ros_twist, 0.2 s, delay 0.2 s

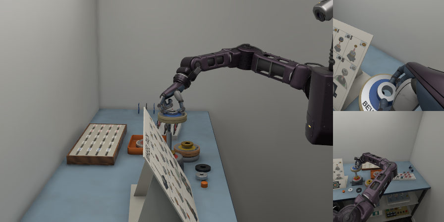R 569 -41 1107, -19 42 -88, 92 40 -1, 19, tips 14 17 91, 14 60 92, 5 38 53, -9 35 47, -18 35 43. Base. Camera 385 1322 1492, 14 -95 -26, -99 -15 2

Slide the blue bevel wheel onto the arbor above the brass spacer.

twist: {linear: {x: 0.000, y: 0.000, z: 0.000}, angular: {x: 0.00, y: 0.00, z: 0.00}}
gripper: {position: 0.004}
thumb: {thumb_x: 0.000, thumb_y: 0.000, thumb_z: 0.000}
index: {index_x: 0.000, index_y: 0.000, index_z: 0.000}
middle: {middle_x: 0.000, middle_y: 0.000, middle_z: 0.000}
ring: {ring_x: 0.000, ring_y: 0.000, ring_z: 0.000}
little: {little_x: 0.000, little_y: 0.000, little_z: 0.000}
cmd_vel: {linear: {x: 0.000, y: 0.000}, angular: {z: 0.00}}
